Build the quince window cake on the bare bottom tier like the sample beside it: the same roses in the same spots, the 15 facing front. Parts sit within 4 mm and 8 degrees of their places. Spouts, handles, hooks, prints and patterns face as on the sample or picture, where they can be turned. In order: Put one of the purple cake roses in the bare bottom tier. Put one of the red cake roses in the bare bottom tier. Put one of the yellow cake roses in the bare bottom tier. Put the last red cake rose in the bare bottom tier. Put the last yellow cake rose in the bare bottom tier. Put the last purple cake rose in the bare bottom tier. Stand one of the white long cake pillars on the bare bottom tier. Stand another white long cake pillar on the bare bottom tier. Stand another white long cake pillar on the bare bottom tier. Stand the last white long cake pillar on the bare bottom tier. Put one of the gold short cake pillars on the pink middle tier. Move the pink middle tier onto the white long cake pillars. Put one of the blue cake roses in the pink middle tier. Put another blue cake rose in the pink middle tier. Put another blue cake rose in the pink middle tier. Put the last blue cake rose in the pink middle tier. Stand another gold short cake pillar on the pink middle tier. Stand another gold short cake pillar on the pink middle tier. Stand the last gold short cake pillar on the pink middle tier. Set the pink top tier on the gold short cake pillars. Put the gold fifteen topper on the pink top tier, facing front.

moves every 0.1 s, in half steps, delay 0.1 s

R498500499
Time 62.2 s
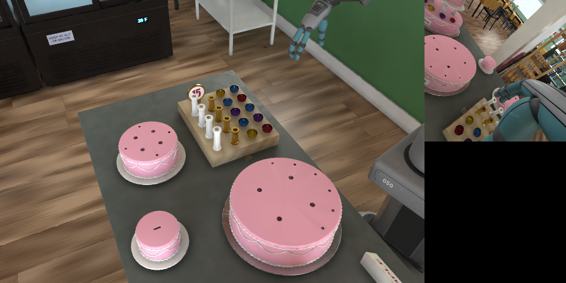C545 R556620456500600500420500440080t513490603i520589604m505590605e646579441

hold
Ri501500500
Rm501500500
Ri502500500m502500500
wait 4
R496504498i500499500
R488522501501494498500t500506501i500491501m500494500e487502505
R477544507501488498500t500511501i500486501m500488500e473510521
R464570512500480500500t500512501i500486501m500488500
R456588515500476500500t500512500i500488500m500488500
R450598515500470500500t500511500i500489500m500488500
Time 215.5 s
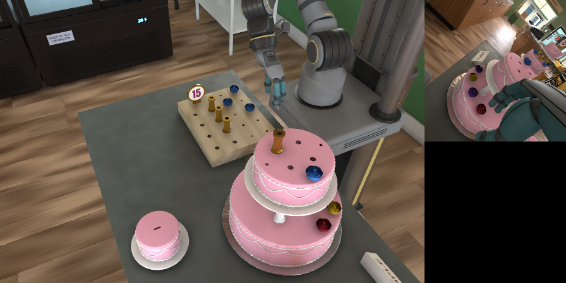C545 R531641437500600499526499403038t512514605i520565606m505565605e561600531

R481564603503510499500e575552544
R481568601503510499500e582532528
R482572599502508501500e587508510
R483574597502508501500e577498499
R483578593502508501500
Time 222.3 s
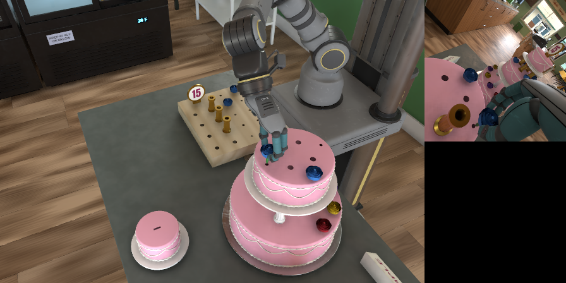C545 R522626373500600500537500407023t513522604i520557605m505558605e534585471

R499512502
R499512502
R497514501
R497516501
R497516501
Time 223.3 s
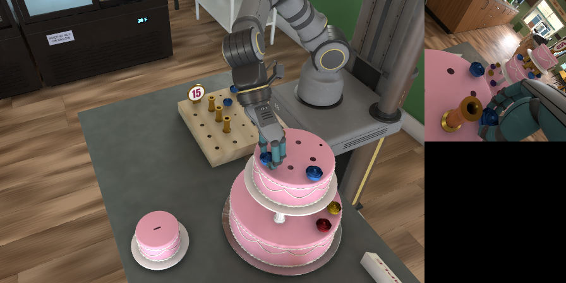C545 R522632373500600500537500407023t513521604i520556605m505557605e532586472

R499516502
hold
R499498502
hold
hold
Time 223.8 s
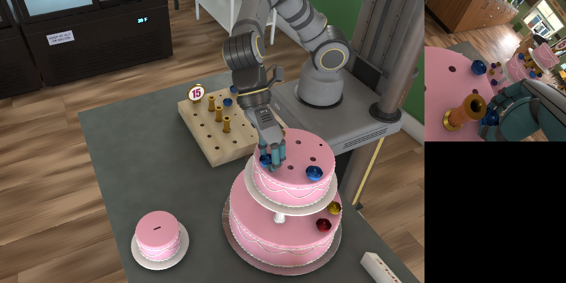C545 R522633373500600500537500407022t513521604i520556605m505557604e532586472

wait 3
Rt501512497i499493498m500495498
Rt500503500i500498500m500499500
Rt500499500i500501500m500501500
Rt500499500i500501500m500501500
Rt500498500i500502500m500502500
Rt500498500i500502500m500502500
Rt500498500i500503500m500503500
Rm500502500
Rm500500501
hold
R498494499t500496500i500504500m500503500
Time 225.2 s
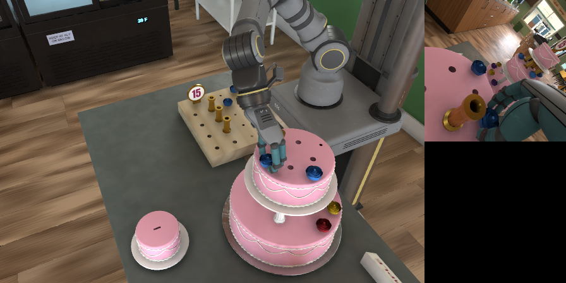C545 R522633373500600500537500407031t513517605i520561606m505562606e532586472

R498478499
R498464505
R491458520500502500500
R482464540
R467484570500504500500
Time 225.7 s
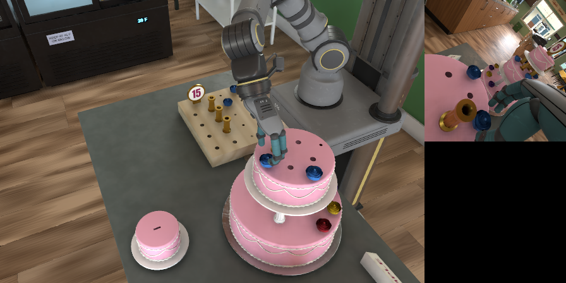C545 R520626376500600500536500407038t512514605i521565606m505565605e534585474

R460506594500506500500
R458526610500506500500
R460536616502506501500
R463544617503508499500
R468548617501508498500
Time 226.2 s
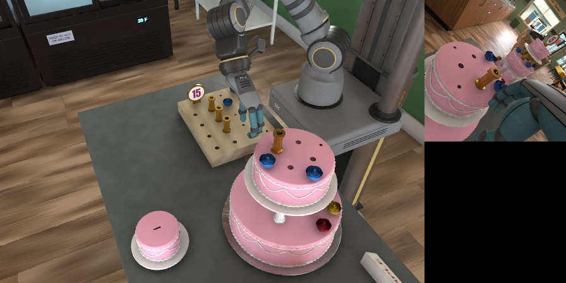C545 R512631400499600500532500405038t512514605i521565606m505565605e537584493

R472552617501508498500
R474554618500508500500
R477554617502508501500
R479556616502508501500
R484558615503508499500
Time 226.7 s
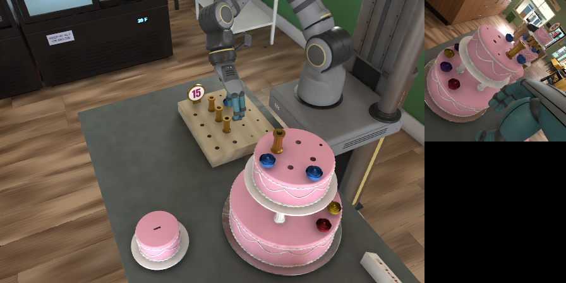C545 R506644427499600499525500403038t512514605i521565606m505565605e545588513

R486558614501508498500
R488558615501508498500
R491560614500510500500
R495562614502510501500
R498562613502508501500
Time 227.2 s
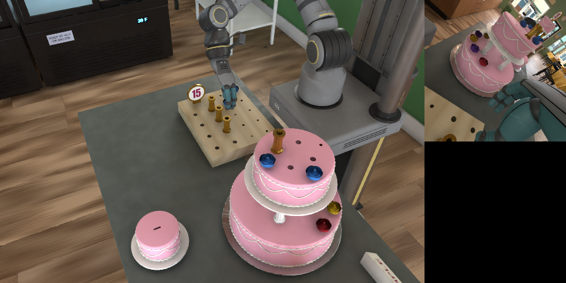C545 R504658453500600499518499402038t512514605i521565606m505565605e557596527

R502562613503506499500
R504562609501506498500
R508564606503506499500
R509562598502506501500
R511556579
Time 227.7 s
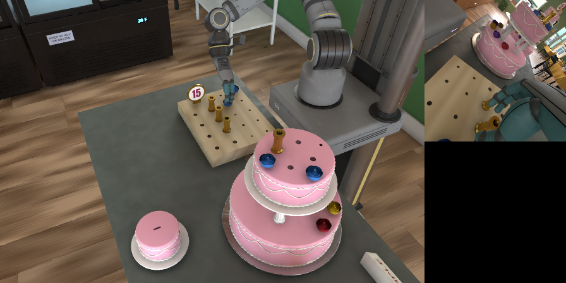C545 R506672478500600499513500401038t512514605i521565606m505565605e568603535

R509544554500504500500
R505526528
hold
R497502501503500499500
hold
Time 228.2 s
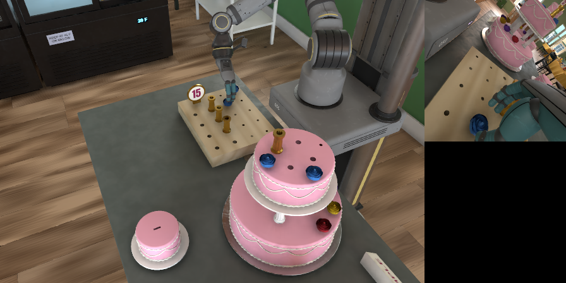C545 R507678486500600500512500401038t512514605i521565606m505565605e571605536

hold
R498514499
R497528497t500504500i499496500m500498500
R497536497t500506500i499494500m500495500
R497532497t500506500i500494500
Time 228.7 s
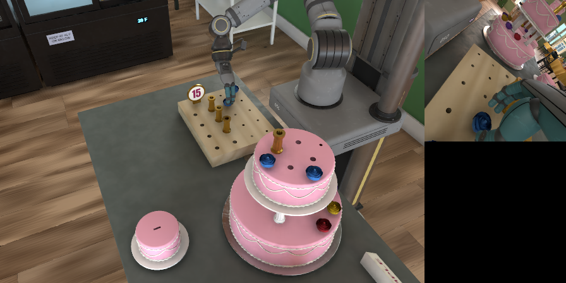C545 R507682485500600500512500401033t513517605i520562606m505563605e569607537

R498520499t500505500i500494500m500495500
R500510500t500504500i500494500m500495500
Rt500499500m500495500
Rt500503499i500497499m500499500
Rt501509498i500496499m500499499
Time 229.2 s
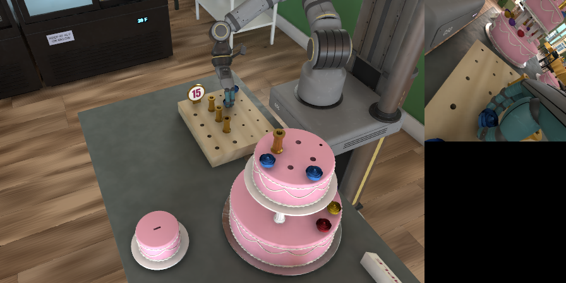C545 R507685485500600500512500401025t512518605i520556606m505557605e568608537

R498498499t502515496i499495498m500497498
R498488499t502515496i499494498m500495498
R498474499i499492498
R498460499t501513497m500494498
R502446496
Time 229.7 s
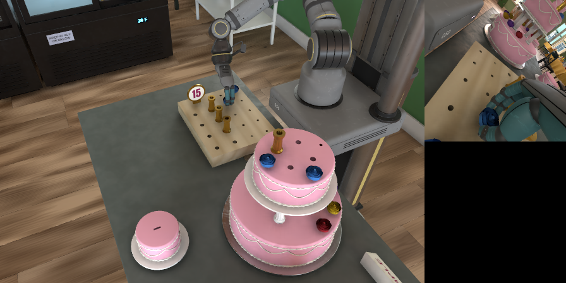C545 R507681485500600500512500401023t513521604i521556606m506558605e569606536

R506432485500498500500
R513420471500496500500
R522414451500494500500
R530414432
R536418420499494497500
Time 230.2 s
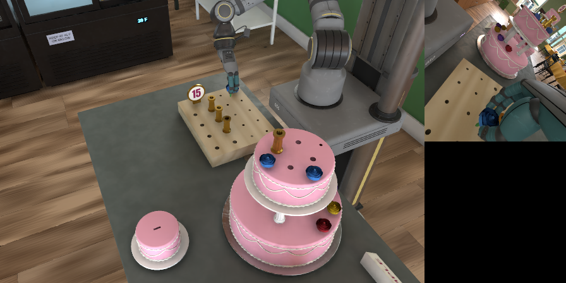C545 R510663478499600501514501401023t513521604i521556606m506558605e574599533

R539422412499492497500
R541428409498492499500
R542432405498492499500
R542438405498492499500e486480483
R544440401498492499500e478480481
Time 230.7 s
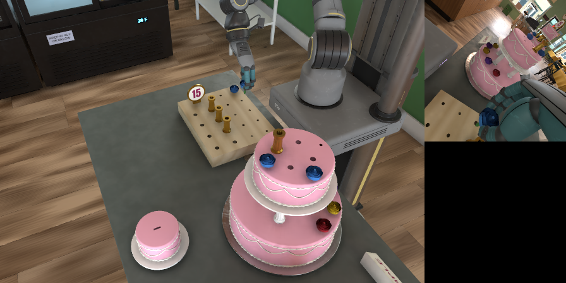C545 R520646457500600501520501402023t513521604i521556606m506558605e574592528

R544444401498492499500
R545446399500492500500
R545450398498492499500
R546452396498492499500
R546456396498490499500
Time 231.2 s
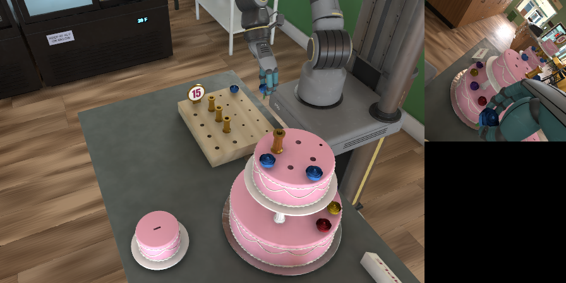C545 R530634433500600501526501404023t513521604i521556606m506558605e567585520

R546458396498492499500
R547462394498492499500
R548466392498492499500e476464426
R549470390498492499500e481466419
R548474392498494499500e491466413
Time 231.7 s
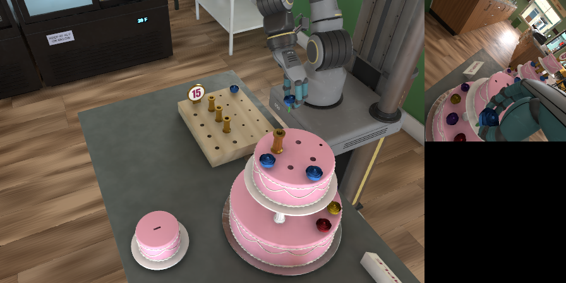C545 R542626409500600501533501406023t513521604i521556606m506558605e561576503

R547480394497494501500e504468408
R545488399497494501500e515472406
R535500415e520480419
R526508437498498499500t503513497i498492498e519488436
R514508464
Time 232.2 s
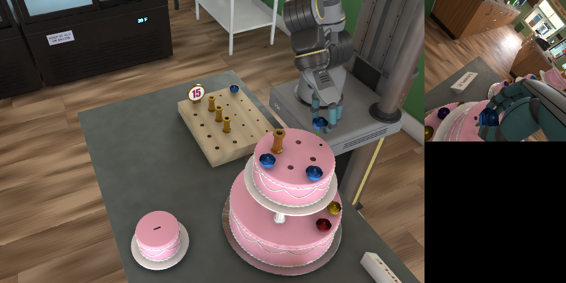C545 R551624387500600501537501407023t513521604i521556606m506558605e564570484

hold
hold
hold
hold
R497500501
R498502504t501518495i498490497m499493498
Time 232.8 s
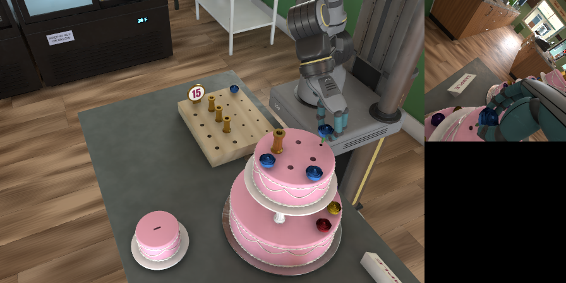C545 R552624385500600500537500407023t514521604i520556606m506557605e565569482

R498506505i498489497
R499508508t501519495
R498510505499500502500
R499512502
R497514501
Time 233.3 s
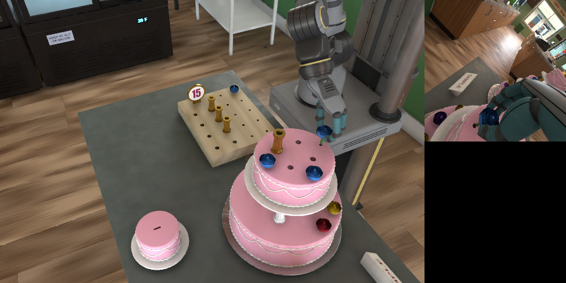C545 R552626386499600500537500407022t513522604i520557606m505557605e565570483

R497514501
R497512501
R500512500
R499514502t500518494m501492497
R497516501
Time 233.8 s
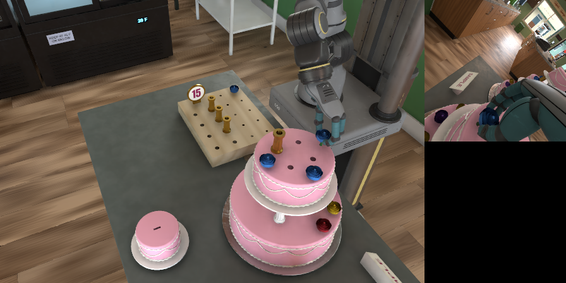C545 R552629386499600500537500407022t513522604i520557606m505557605e565570483

R497516501
R498516499
R497516501
R497516501
R497516501
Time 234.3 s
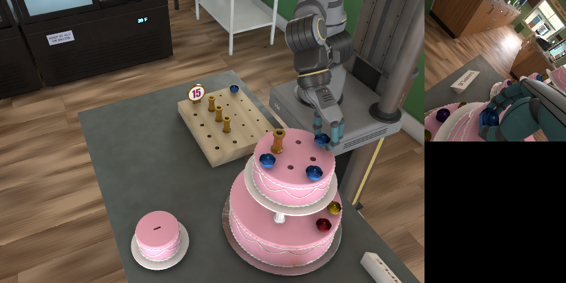C545 R552632386499600500537500407022t512522604i520556606m506557605e565569482

R497514501
R497498501
hold
hold
hold
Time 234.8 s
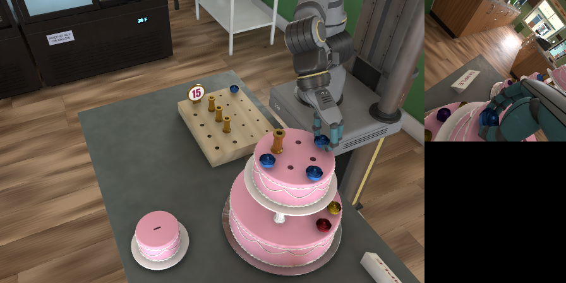C545 R552633386499600500537500407022t512521604i520556605m506557605e565569482

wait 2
Rt501515496i499492497m499494498
Rt500506499i500497499m500498499
Rt500499500i500501500m500501500
Rt500499500
Rt500498500i499502500m500502500
Rt500498500i500502500m500502500
Rt500498500i500503500m500503500
Ri500502500m500501500
Rt500498500i500503500m500501500
R498484499501500498500t501496500i500505500m500503500
